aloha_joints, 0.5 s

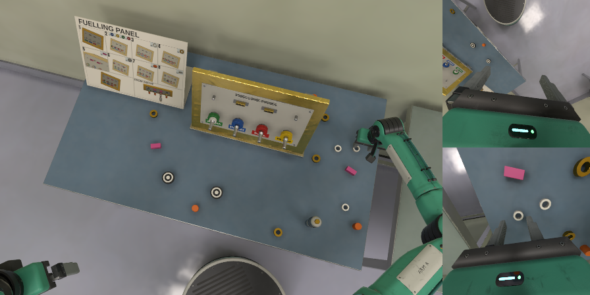R joints 21 75 -40 67 83 -68 26, 455 -737 59, -1 0 -100, 64 77 0, 45. L joints 152 46 -116 107 134 -99 55, 442 236 634, 0 0 -100, 0 100 0, 110. Torso joints 808. Base. Camera 371 -102 1324, 24 -11 -97, -42 -91 0
[2.648, 0.805, -2.033, 1.866, 2.343, -1.733, 0.953, 1.00, 0.360, 1.302, -0.691, 1.165, 1.452, -1.187, 0.455, 0.41, 0.808, 0.000, 0.000, 0.000]

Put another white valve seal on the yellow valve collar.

[2.648, 0.804, -2.033, 1.866, 2.344, -1.733, 0.953, 1.00, 0.366, 1.277, -0.696, 1.139, 1.434, -1.190, 0.444, 0.41, 0.808, 0.000, 0.000, 0.000]
